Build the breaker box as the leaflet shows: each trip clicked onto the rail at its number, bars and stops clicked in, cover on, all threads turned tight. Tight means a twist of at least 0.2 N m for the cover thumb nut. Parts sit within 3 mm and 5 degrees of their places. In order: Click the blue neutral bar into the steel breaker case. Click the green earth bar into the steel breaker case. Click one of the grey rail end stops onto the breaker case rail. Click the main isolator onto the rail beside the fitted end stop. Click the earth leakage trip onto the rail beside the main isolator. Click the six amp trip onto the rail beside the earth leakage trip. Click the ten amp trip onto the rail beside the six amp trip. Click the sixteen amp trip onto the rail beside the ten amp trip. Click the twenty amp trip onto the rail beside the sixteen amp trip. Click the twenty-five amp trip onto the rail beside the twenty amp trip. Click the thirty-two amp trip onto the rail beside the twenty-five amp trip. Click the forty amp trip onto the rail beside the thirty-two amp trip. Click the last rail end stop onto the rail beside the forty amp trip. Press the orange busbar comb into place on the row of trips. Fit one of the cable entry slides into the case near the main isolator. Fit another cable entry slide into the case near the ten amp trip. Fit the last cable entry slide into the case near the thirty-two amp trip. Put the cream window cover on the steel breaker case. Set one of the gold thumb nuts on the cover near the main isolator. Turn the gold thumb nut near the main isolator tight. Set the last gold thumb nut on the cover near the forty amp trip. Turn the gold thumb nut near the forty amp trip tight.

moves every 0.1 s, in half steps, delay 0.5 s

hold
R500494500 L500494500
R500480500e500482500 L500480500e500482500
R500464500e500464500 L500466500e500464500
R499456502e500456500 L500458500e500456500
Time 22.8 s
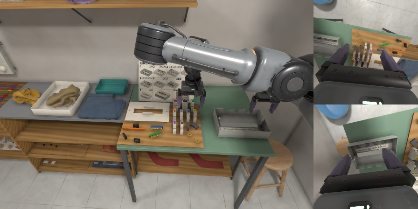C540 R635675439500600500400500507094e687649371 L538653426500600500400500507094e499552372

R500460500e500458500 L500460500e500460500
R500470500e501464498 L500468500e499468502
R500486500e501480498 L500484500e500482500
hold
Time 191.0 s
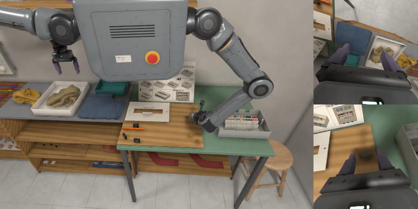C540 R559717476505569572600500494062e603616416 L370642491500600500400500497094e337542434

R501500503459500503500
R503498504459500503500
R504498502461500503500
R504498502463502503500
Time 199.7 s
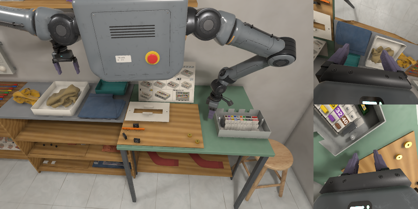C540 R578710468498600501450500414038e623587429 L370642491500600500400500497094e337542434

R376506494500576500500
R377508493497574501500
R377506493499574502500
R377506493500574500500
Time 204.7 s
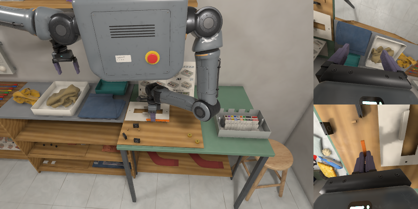C540 R493714465498599487507513599008e551639405 L370642491500600500400500497094e337542434

R620492513489500499500
R619492515489500499500
R619492515489500499500
R619492515489500499500
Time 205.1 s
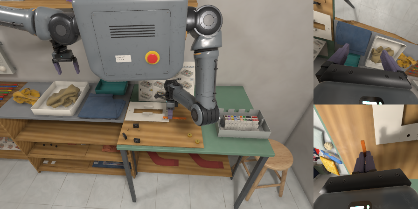C540 R520712468497598480507520598008e546636394 L370642491500600500400500497094e337542434

R619492515491500500500
R621492516491500500500
R621490516489500499500
R619490515489500499500
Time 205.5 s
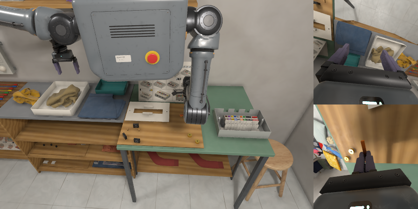C540 R547710470497596472507528596008e538637398 L370642491500600500400500497094e337542434

R619490515491500500500
R619490515491500500500
R617494514489498499500
R599510511491498500500
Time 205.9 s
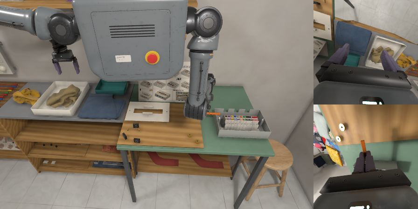C540 R573708473496594466507535594008e542641410 L370642491500600500400500497094e337542434

R570530507496500500500
R536544504498500499500
R511548501
R499532502
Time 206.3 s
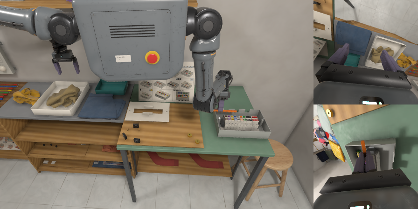C540 R600706476496591458507542591008e555642423 L370642491500600500400500497094e337542434

hold
hold
R498500499
hold
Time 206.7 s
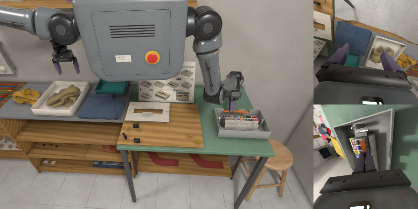C540 R616712478495589454507546588008e567639433 L371642491500600500400500497094e337542434

hold
R499506497
R499512497498502499500
R499514497
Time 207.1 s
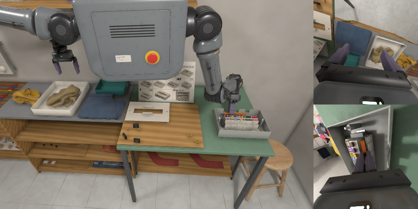C540 R616716478496589454507546589008e568639434 L370642491500600500400500497094e337542434

R500510500500500500500
R500508500
R500508500
R500506500
hold
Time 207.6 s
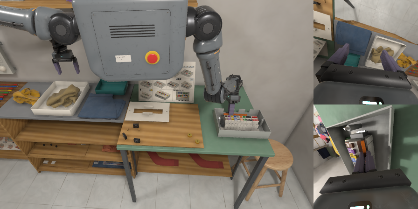C540 R616717478496588454507547588008e568639434 L370642491500600500400500497094e337542434

hold
R500500500500500500510
R500500500500500500505
hold
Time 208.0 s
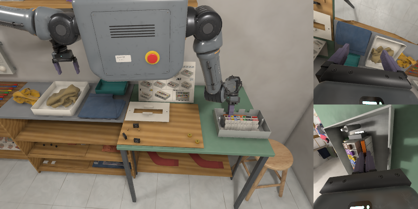C540 R616719478496588454507547588008e568638435 L370642491500600500400500497094e337542434

hold
R503496499502500501500
R506486507509500500500
R513484510528500498500
R524492509551500495500
R532496502558500494500
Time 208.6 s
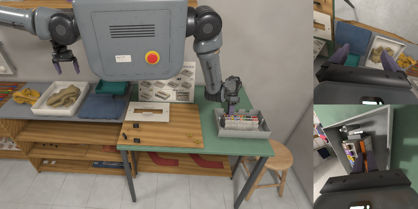C540 R616720478496589454507547588013e568638435 L370642491500600500400500497094e337542434

R530496501549500495500
R521500503533500496500e463506504
R508506502
R504508497503500499500
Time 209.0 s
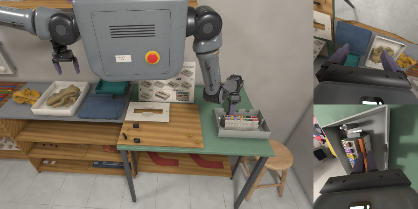C540 R617717480497593463507537593013e565640432 L371642491500600500400500497094e337542434

R499506497
R498504495
R499504493
hold
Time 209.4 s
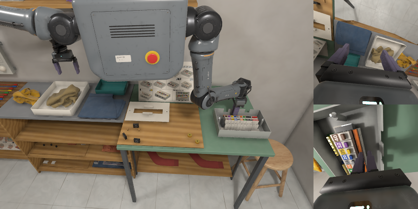C540 R623717480499600498508502600013e552642429 L370642491500600500400500497094e337542434

R499504497
hold
R498506499
hold
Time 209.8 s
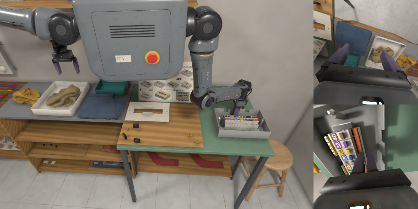C540 R623718479500600499508501600013e552642429 L370642491500600500400500497094e337542434

hold
R498474499
R492446498500496500511
R454452498502474501500
R410476493500448500500
R383498489500434500500
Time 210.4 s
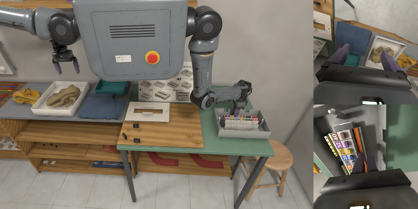C540 R623718479500600499508501600013e552642429 L370642491500600500400500497094e337542434

R381506490500432500500
R382506492500432500500
R380506492500430500500
R380508492499430502500
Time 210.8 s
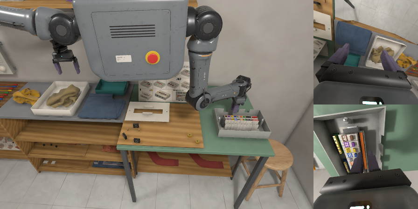C540 R619710479500600500499500600020e546643428 L371642491500600500400500497094e337542434

R382508492499430502500
R381508494502430501500
R380508492501430503500e568476431
R378508491499430502500e589480452
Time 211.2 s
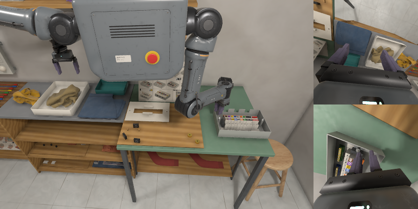C540 R591710476501600500446501584024e533641414 L370642491500600500400500497094e337542434

R379506493499430502500e600484477
R376508490499430502500e598490504
R376508490501432503500e589498531
R376508490501432503500
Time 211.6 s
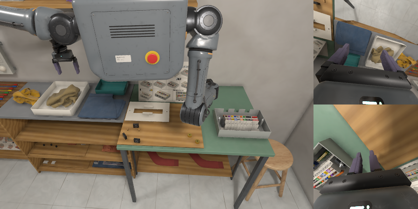C540 R565712474501600500411501545024e536636396 L370642491500600500400500497094e337542434

R379508489499430502500
R382508488499430502500
R381508490500430500500
R381508490500430500500
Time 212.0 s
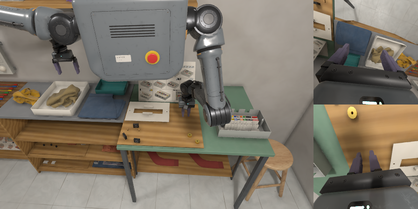C540 R538713473501600500400501495024e558632390 L370642491500600500400500497094e337542434

R380508492498430499500
R381508490497430501500
R381506490499432502500
R383506491500432500500
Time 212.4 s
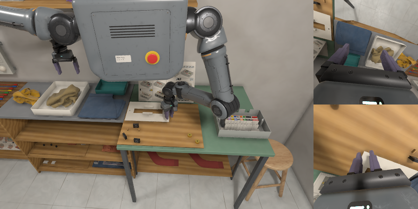C540 R512714470500600501416501446024e570635405 L370642491500600500400500497094e337542434

R388506493500434500500
R410504495500448500500
R438502495500464500500
R469500496499482502500
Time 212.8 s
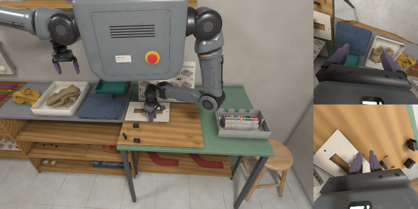C540 R486716468500600501455501411024e562640424 L370642491500600500400500497094e337542434

R492500498499494502500
R503502499
hold
R500504500
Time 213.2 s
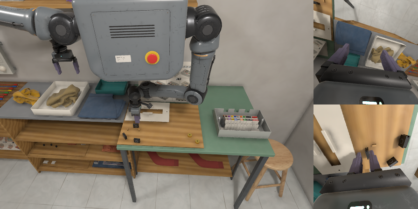C540 R464717467500600501497501400024e546642438 L370642491500600500400500497094e337542434

R498524499
R498546499498502499500
R497552501
R498546499
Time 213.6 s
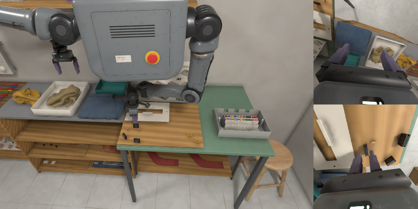C540 R462717466500600501503501400024e542642440 L370642491500600500400500497094e337542434

R500526500499500502500
hold
hold
R500500500500500500476
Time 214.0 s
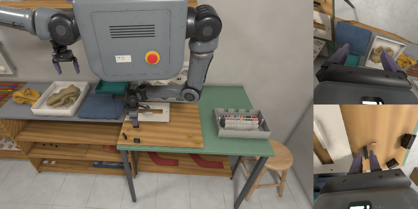C540 R461724466500600500502500400024e541642443 L370642491500600500400500497094e337542434

hold
hold
hold
hold
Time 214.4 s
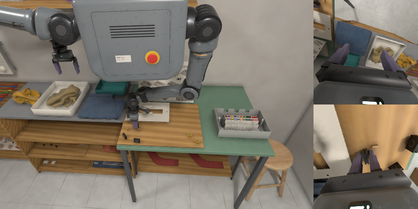C540 R461729466500600500502500400024e540641445 L370642491500600500400500497094e337542434

hold
hold
hold
R500466500
R508436502500504500500
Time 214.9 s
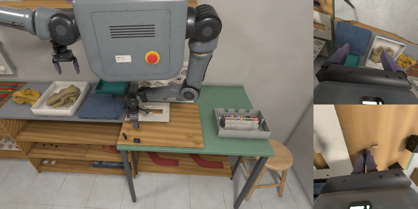C540 R461729466500600500502500400011e540641445 L370642491500600500400500497094e337542434

R551446504500524500500
R597472511500548500500
R622486514500558500500
R624490515501560498500
R622492514499560497500
R621492516498560499500e556480429
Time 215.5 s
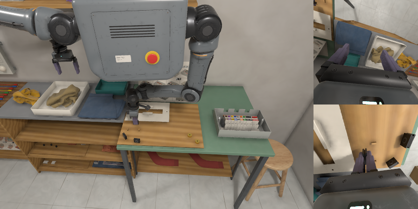C540 R463720467499600500499500400011e542642442 L370642491500600500400500497094e337542434

R623492516500562500500e543478428
R623492516501560498500e526478422
R620492513501560498500e503482419
R617490516500560500500e481484429
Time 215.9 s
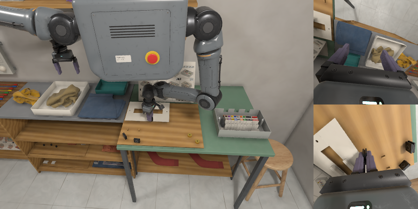C540 R488717470499600500457500410011e559641427 L370642491500600500400500497094e337542434

R620490517500560500500e457490437
R620492517501560498500e436496452
R621492516499560497500e422506474
R621490516498560499500e414512503
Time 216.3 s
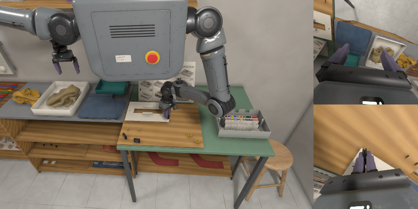C540 R515715473499600500421499439011e568637410 L371642491500600500400500497094e337542434

R620490517500560500500e417516529
R618492516500560500500e429520552
R618492516499560497500e448522568
R618490516498560499500e469522578
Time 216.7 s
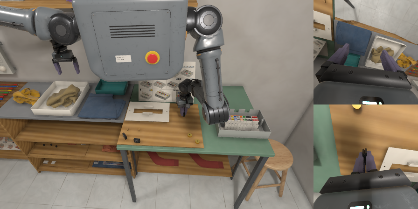C540 R538713476499600500403499475011e558635395 L370642491500600500400500497094e337542434

R618490518500560500500
R618490521500560500500
R619492519498560499500
R621492520499560497500
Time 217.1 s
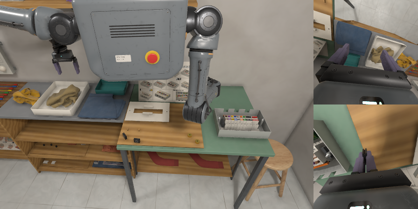C540 R568711480499600501403499526011e539638401 L370642491500600500400500497094e337542434

R621494520501558498500
R621498520500560500500
R620500522500560500500
R620500522501560498500
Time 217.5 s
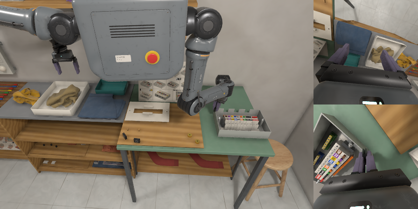C540 R595709483499600500425499566011e536642419 L370642491500600500400500497094e337542434

R617502520501558498500
R606506519500552500500
R575518516500536500500
R538530509499520497500
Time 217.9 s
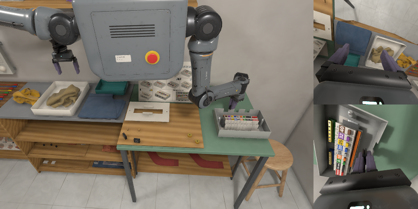C540 R621709486499600500462499593011e551642431 L370642491500600500400500497094e337542434

R511524505
hold
R500500504
hold
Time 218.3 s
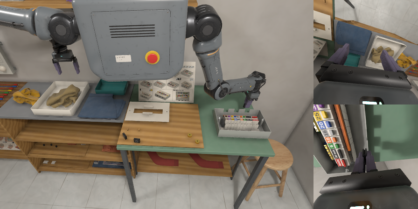C540 R645710489499600501503499600011e570637441 L371642491500600500400500497094e337542434

hold
hold
hold
R499500502
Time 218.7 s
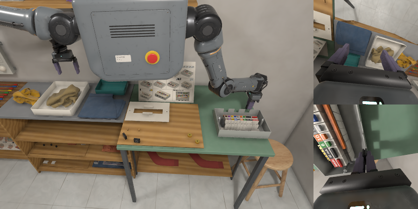C540 R648714490500600500508499600011e576635442 L370642491500600500400500497094e337542434

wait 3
R502510501499500502500
R502520501
R502528501
R500532500
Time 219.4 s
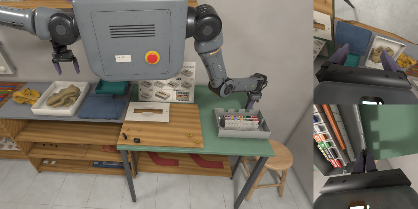C540 R648714491500600500508500600011e576635443 L370642491500600500400500497094e337542434

R500532500
R500526500
R500516500
hold
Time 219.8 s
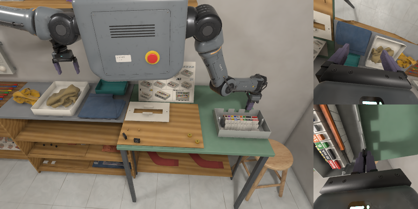C540 R649717491499600500508500600011e577634443 L370642491500600500400500497094e337542434

hold
R500502500500500500510
R500502500500500500508
hold
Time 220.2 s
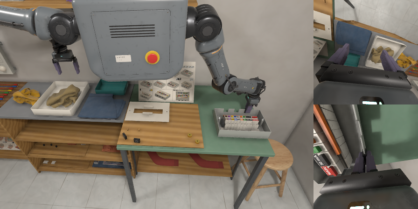C540 R648723491499600500508500600011e580632445 L370642491500600500400500497094e337542434

hold
hold
hold
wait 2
R500466500
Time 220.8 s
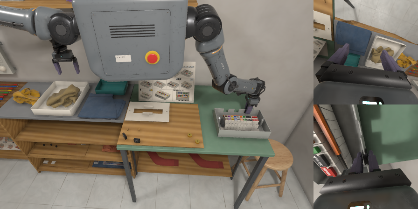C540 R648723491499600500508500600021e580632445 L370642491500600500400500497094e337542434

R494434499500498500505
R463434489500482500500
R425450476500466500500
R396474466499454502500
R386496466497446501500
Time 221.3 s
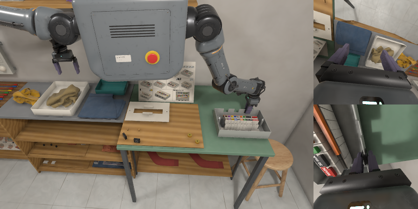C540 R649723491499600500508500600019e580632445 L370642491500600500400500497094e337542434

R384504465498444499500e413518445
R380506463500444500500
R380506463499442502500
R379508465499442502500
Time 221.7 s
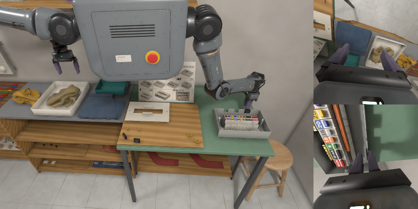C540 R641710489500600500495500600021e568638439 L371642491500600500400500497094e337542434

R382508464501442503500
R380506463499444502500
R381506466500444500500
R384508465500444500500
